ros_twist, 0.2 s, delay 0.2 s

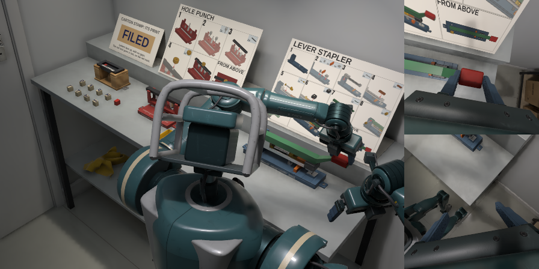R 318 -221 186, 26 33 -91, 80 -59 1, 105. L 562 -74 143, 45 -1 -89, -1 -100 0, 51. Base. Camera -511 -455 966, 61 54 -58, 66 -75 1

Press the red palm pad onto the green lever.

right_twist: {linear: {x: 0.000, y: 0.000, z: 0.000}, angular: {x: 0.00, y: 0.00, z: 0.00}}
right_gripper: {position: 0.105}
left_twist: {linear: {x: -0.001, y: -0.003, z: -0.001}, angular: {x: 0.00, y: 0.00, z: 0.00}}
left_gripper: {position: 0.062}
cmd_vel: {linear: {x: 0.000, y: 0.000}, angular: {z: 0.00}}
